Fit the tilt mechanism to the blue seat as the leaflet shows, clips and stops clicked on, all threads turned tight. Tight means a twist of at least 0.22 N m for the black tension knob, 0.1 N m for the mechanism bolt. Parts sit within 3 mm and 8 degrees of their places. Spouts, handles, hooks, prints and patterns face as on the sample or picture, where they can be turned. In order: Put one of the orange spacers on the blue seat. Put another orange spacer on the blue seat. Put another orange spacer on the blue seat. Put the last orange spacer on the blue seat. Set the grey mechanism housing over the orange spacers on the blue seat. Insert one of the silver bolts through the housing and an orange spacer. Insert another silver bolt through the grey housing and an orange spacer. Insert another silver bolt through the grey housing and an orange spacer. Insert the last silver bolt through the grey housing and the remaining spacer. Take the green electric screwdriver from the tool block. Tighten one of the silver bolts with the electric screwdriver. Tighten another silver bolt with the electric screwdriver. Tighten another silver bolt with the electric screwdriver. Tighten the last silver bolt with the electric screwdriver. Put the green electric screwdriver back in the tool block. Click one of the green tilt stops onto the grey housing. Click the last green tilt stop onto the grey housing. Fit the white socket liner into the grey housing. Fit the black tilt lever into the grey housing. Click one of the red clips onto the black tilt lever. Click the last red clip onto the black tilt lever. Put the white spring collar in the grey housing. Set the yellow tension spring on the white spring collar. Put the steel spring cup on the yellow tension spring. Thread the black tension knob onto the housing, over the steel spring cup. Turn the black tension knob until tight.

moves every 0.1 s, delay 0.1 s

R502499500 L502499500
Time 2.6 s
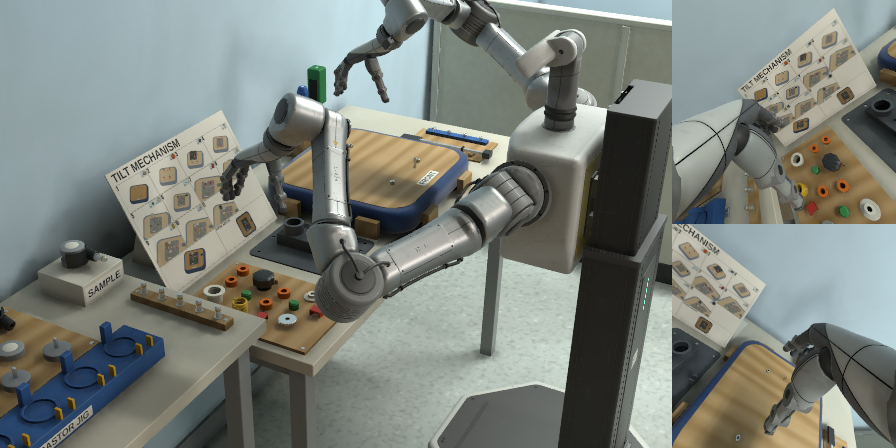C528 R512701790500600500413500549104t509490633i525612635m507613635r489613631e585672844 L458716683500600500587500451104t509510633i525388635m507387635r489387631e504721605

R502498500 L501498500
R501496500e499498500 L501495500e499497501
R501492501e499494500 L502491501e499492501
R502488501e499489500 L502487501e499488501
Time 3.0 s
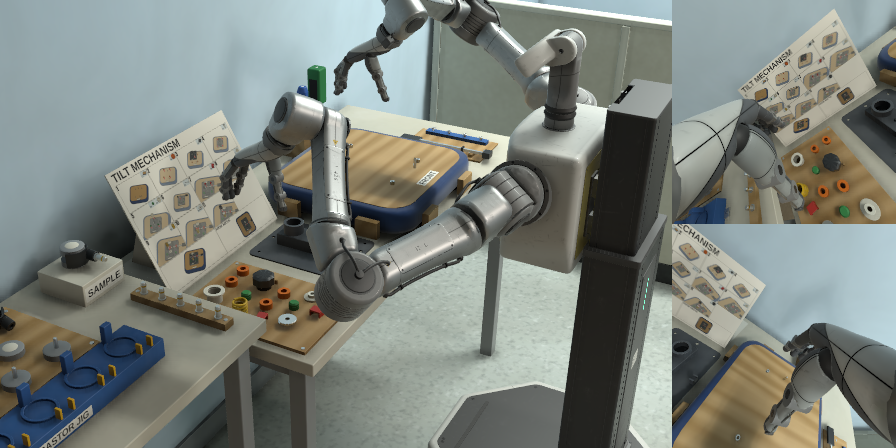C528 R512699790500600500413500549104t509490633i525612635m507613635r489613631e585671844 L458715683500600500587500451104t509510633i525388635m507387635r489387631e504719605

R502484501e499486500 L502483500e499485501
R502480500e499483500 L502480500e499483502
R501477500e499480499 L501477500e498480502
R501475500e499479499 L501475500e498478502
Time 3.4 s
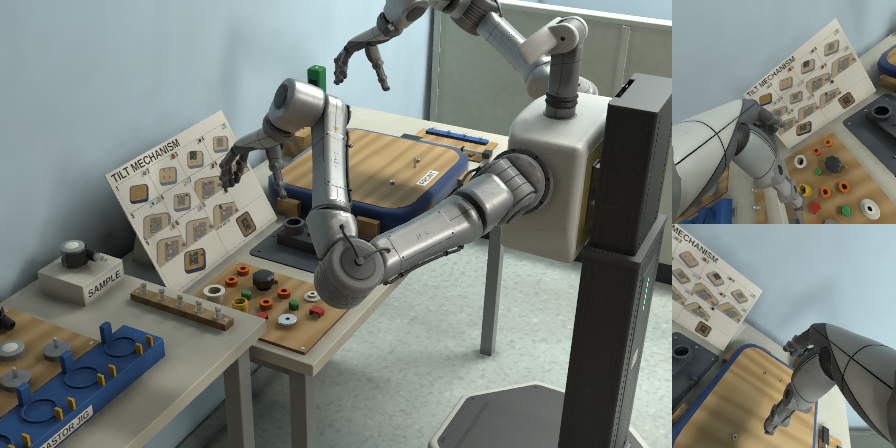C528 R512693790500600500413500549104t509490633i525612635m507613635r489613631e585666844 L458708683500600500587500451104t509510633i525388635m507387635r489387631e504713605

R502477501e499480500 L502476500e498478502
R502476500e499479500 L502476500e499478502
R502478500e499479500 L502477501e499479501
R501479500e499480500 L501478500e499479501
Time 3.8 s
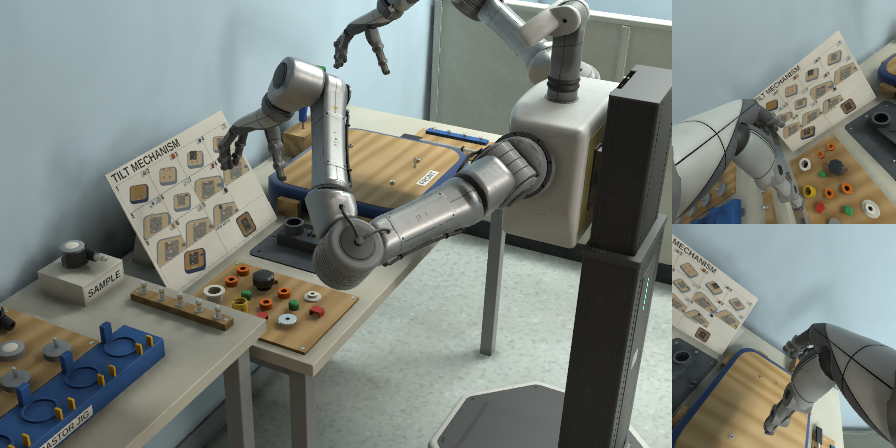C528 R512682790500600500413500549104t509490633i525612635m507613635r489613631e585656844 L458698683500600500587500451104t509510633i525388635m507387635r489387631e503704605

R501479501e499481500 L501479500e499480501
R502478501e499481500 L502478500e499480502
R502479500e499481500 L502478501e499480501
R502480500e499481500 L502479501e499481501
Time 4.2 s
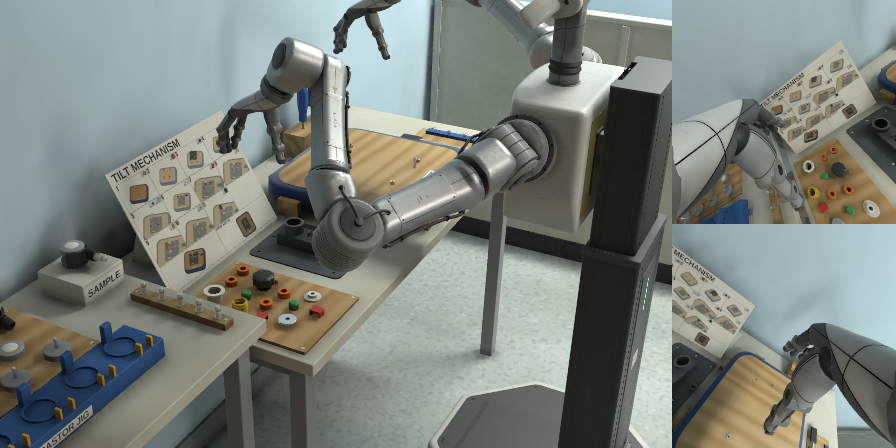C528 R512674790500600500413500549104t509490633i525612635m507613635r489613631e585647844 L458689683500600500587500451104t509510633i525388635m507387635r489387631e503695605

R502478500e499480500 L502478500e499480502
R502477501e499479500 L502477500e499479502
R502476501e499479500 L502476500e499478501
R502478500e499480500 L501477500e499479501
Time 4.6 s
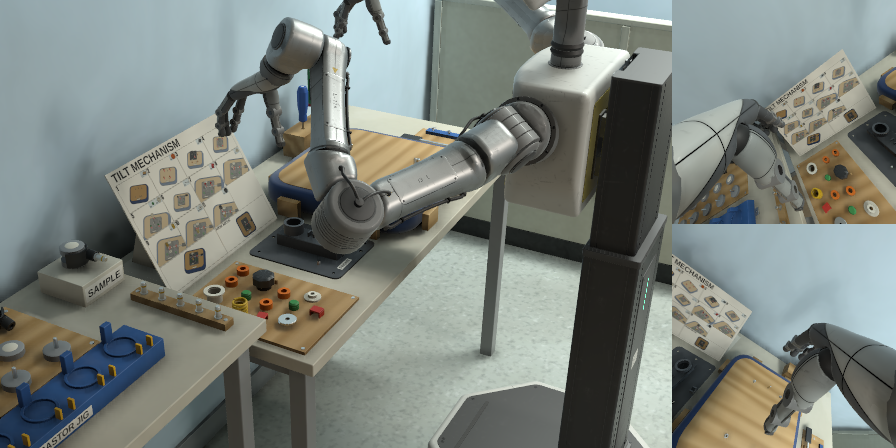C528 R512664790500600500413500549104t509490633i525612635m507613635r489613631e585638844 L458680683500600500587500451104t509510633i525388635m507387635r489387631e503686605

R501479500e499481500 L501478500e499480501
R501480500e499481500 L502479500e499481501
R502480501e499481500 L502480501e499481501
R502478501e499480500 L502478501e499480502
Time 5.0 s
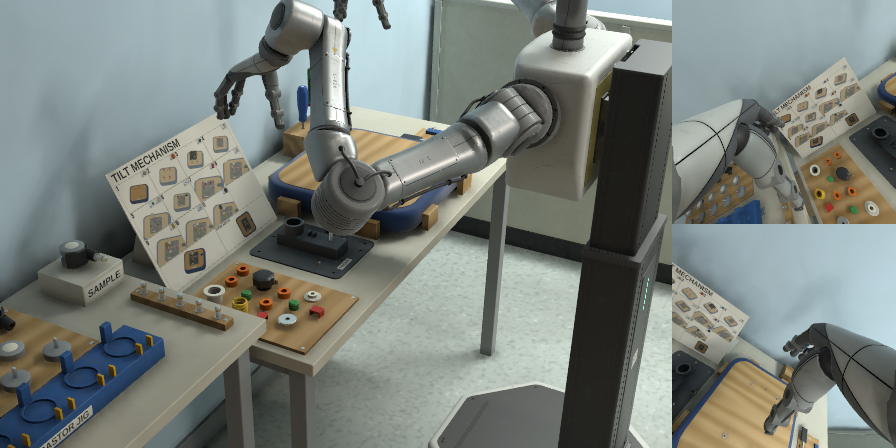C528 R511656790500600500413500549104t509490633i525612635m507613635r489613631e585629844 L458671683500600500587500451104t509510633i525388635m507387635r489387631e503676605

R502476501e499479500 L502476500e499478502
R502478500e499479500 L502477500e499479501
R502478500e499480500 L502478500e499479501
R502478500e499480500 L502478500e499479502
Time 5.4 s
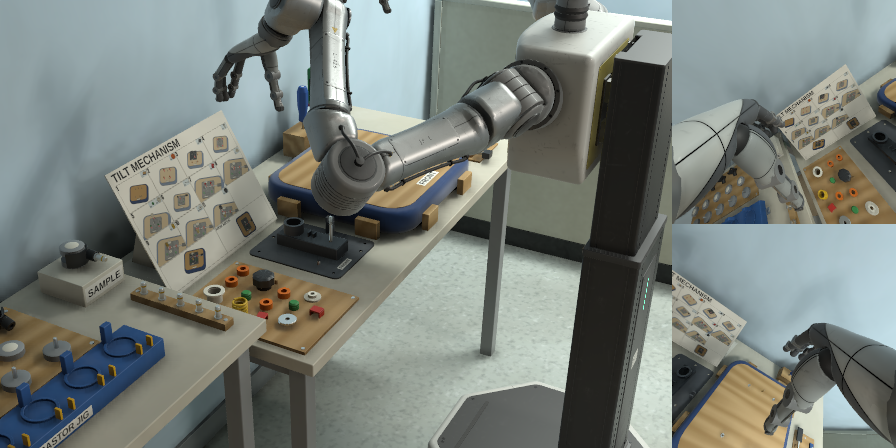C528 R512646790500600500413500549104t509490633i525612635m507613635r489613631e585619844 L458661683500600500587500451104t509510633i525388635m507387635r489387631e504667605

R502478500e499480500 L501477500e499479502
R502479500e499480500 L502478501e499480502
R502478501e499480500 L502477501e499479502
R502477501e499480500 L502477500e499479502
